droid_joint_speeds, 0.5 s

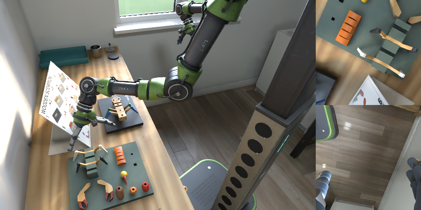R joints 4 51 25 -3 -115 -4, 646 -265 208, 0 0 -100, 100 0 0, 126, tips 0 -75 146, 12 74 147, -12 74 147. L joints 42 11 76 -38 -73 -127, 361 582 127, -23 -5 -97, -5 100 -4, 126, tips 0 102 127, 12 -102 129, -12 -102 129. Torso joints 822. Base. Camera -266 764 851, 57 -49 -66, -63 -77 3

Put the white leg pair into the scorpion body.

[0.00, 0.00, -0.01, 0.00, 0.00, 0.00, 0.00, 0.000, 0.000, 0.000, 0.000, 0.000, 0.000, 0.000, 0.000, 0.000, 0.13, -0.03, -0.08, 0.31, 0.49, -0.67, 0.00, 0.000, 0.000, 0.000, 0.000, 0.000, 0.000, 0.000, 0.000, 0.000, 0.000, 0.000, 0.000, 0.000]
